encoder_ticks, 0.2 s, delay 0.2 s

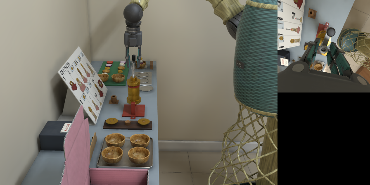R joints 147 40 27 122 -61 -57 -25, 612 -253 261, 1 0 -100, -96 27 -1, 32. Torso joints 665. Base. Camera 938 1152 735, -22 -89 -40, -97 24 -1
3725,2502,2351,3440,1359,1404,1768,32,665,0,0,2048

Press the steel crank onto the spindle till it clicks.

3735,2504,2353,3438,1370,1393,1761,32,665,0,0,2048
